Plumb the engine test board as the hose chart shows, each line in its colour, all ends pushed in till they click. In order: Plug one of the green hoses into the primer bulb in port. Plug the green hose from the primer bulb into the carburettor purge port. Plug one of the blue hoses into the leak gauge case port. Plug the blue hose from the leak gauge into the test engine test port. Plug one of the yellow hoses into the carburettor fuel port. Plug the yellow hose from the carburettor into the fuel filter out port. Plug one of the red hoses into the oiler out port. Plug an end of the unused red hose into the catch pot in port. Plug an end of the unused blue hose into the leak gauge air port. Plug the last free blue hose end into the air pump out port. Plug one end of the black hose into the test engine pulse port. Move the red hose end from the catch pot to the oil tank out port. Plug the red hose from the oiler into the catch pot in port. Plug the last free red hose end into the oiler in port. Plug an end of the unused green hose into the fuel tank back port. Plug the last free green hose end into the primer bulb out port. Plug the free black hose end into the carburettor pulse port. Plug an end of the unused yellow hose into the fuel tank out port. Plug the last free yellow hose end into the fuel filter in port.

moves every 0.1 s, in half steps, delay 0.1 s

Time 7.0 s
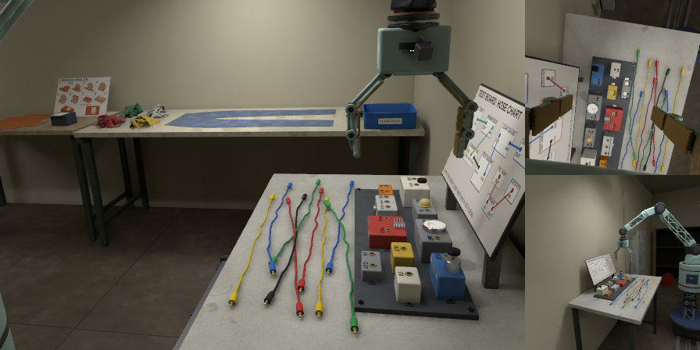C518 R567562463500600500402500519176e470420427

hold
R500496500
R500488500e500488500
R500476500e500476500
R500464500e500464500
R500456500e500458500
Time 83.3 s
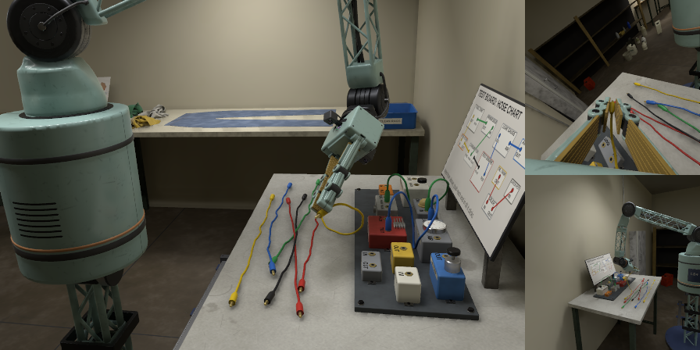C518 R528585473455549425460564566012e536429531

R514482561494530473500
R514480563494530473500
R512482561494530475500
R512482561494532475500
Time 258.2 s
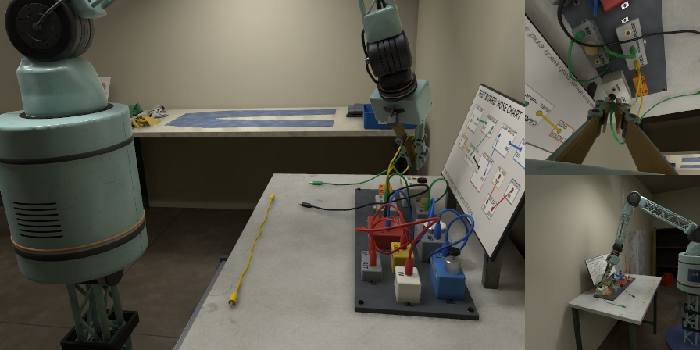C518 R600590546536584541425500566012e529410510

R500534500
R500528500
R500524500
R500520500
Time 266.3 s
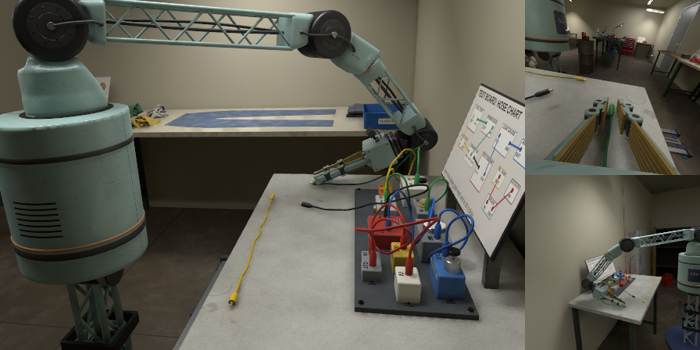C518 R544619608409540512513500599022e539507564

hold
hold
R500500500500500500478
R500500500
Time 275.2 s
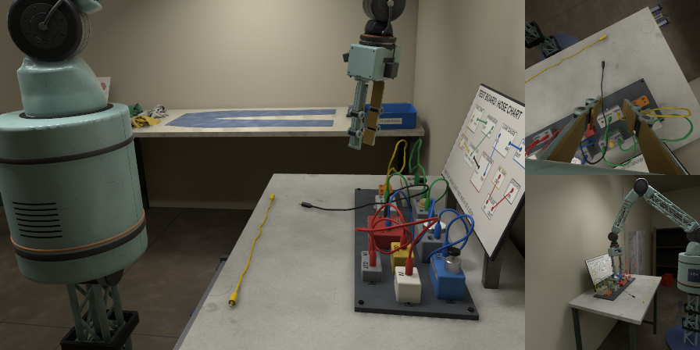C518 R560573548484598512571503570052e514391526

R431532525531496531500
R433534525533494531500
R433536523533494531500
R437544522531496531500
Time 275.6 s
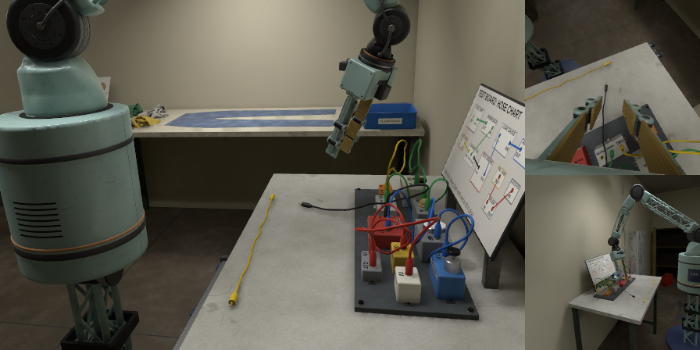C518 R546580553464589529568503574052e523402520

R441552522531496531500
R448562518531496529500
R456568515529496528500
R464570514524498521500
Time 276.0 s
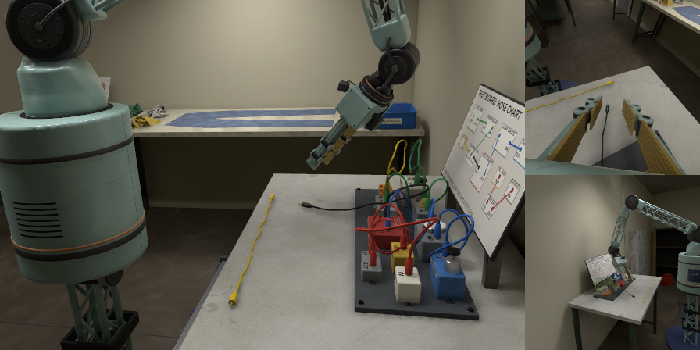C518 R535591557447573543564502577052e536424516

R471570511516500514500
R477562508509500507500
R483554505
R490540504500502500500
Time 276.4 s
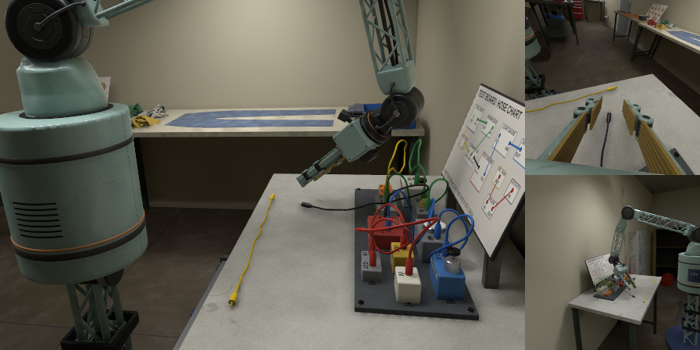C518 R529604559439563549563500578052e542440515

R492526503
hold
R498504500
hold
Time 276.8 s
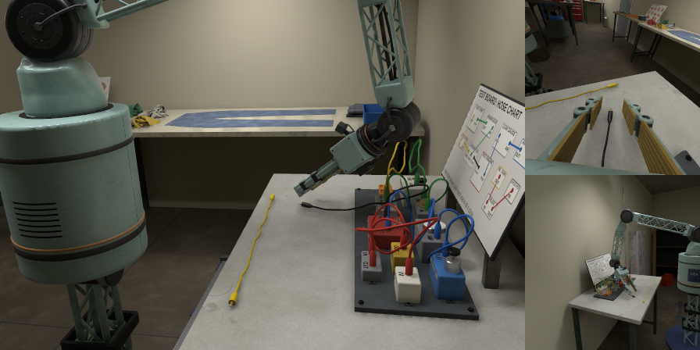C518 R528609560440563549564500577052e543443515

hold
hold
hold
R502508500500500500470
R504516497
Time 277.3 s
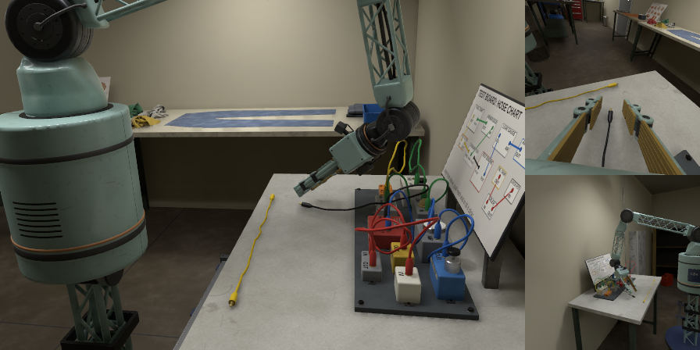C518 R528609560440563549564500577052e543443515

R505530495
R505538495500498498500
R504538497
R502530500
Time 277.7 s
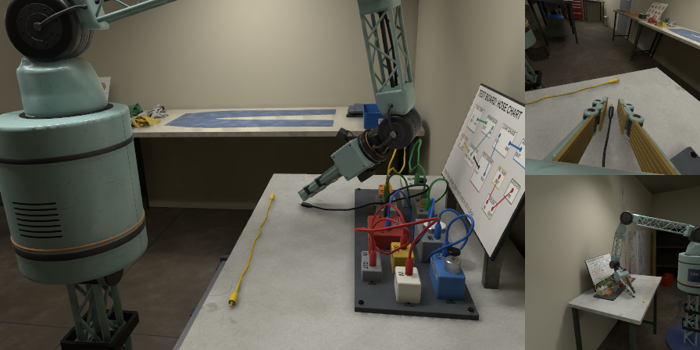C518 R529615559440563549563500578022e545450515

R500522500
R500516500
R500508500
hold
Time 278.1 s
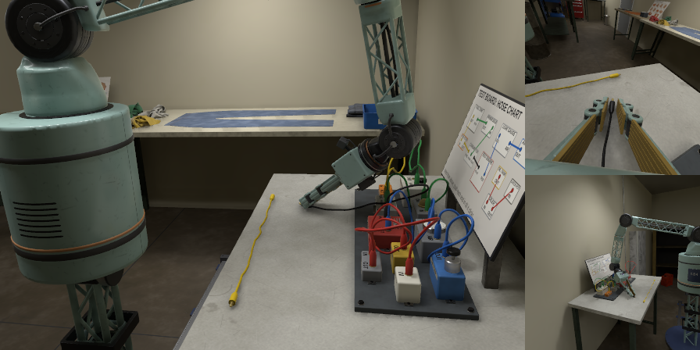C518 R529620559440563549563500578022e546453515

hold
R500500500500502500478
hold
R500500500500500500500
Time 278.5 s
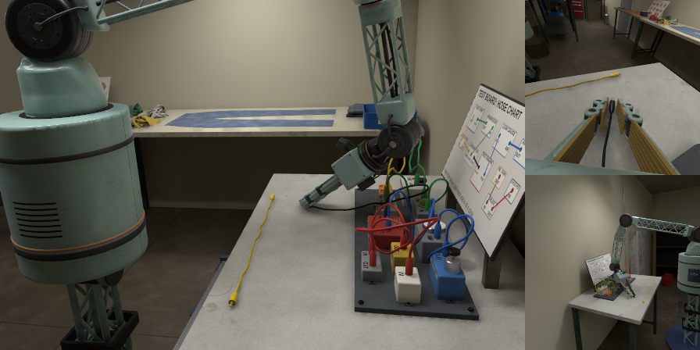C518 R529620559440564549563500577022e546453515

hold
hold
hold
hold
hold
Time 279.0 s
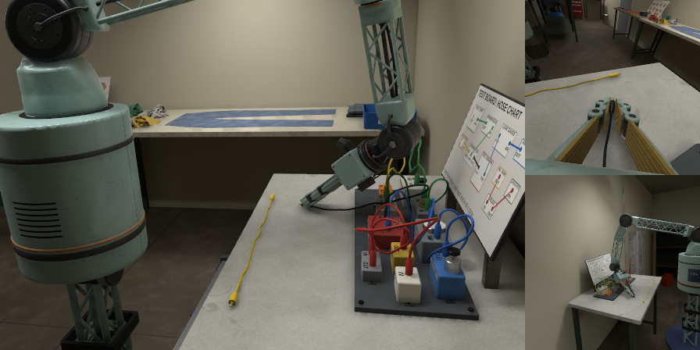C518 R529620559440564549563500577012e546453515

R500490500
R500478500
R500458500502498498500
R500444500503492493500
R500432500506484487500
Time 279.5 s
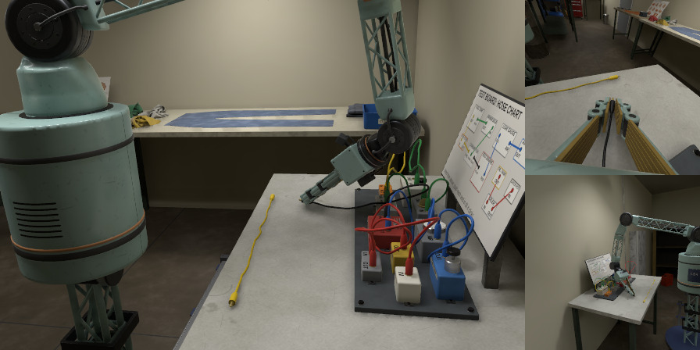C518 R529614559441564549563498578012e544445515

R498428500509478480500
R498432500510474476500
R498436500512472476500
R498438500512472476500
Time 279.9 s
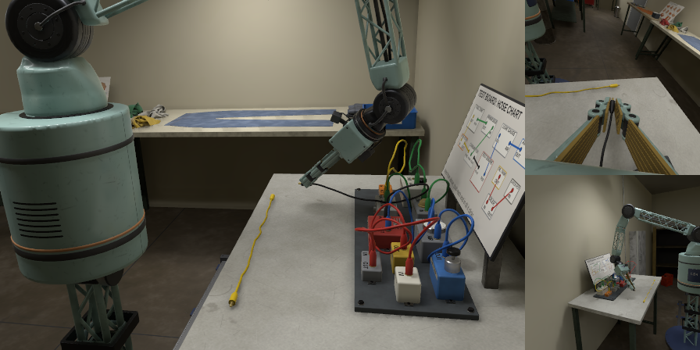C518 R529600559445570545549484586012e537426518

R500438500512472476500
R501440496512472476500
R507442493510472476500
R514444488510474476500
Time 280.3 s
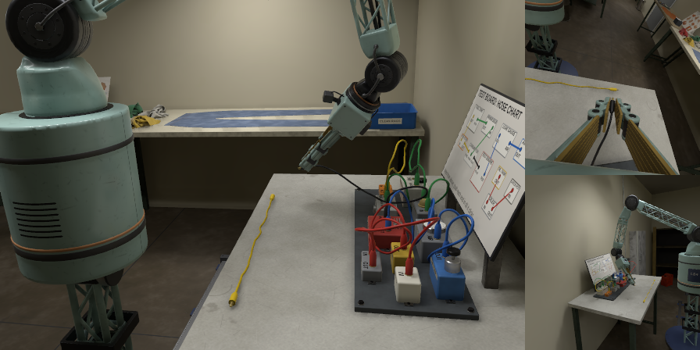C518 R529587558451577541527468591012e528410519

R520446483512474476500
R526454476512472474500
R532462471512472474500
R538470470512474474500
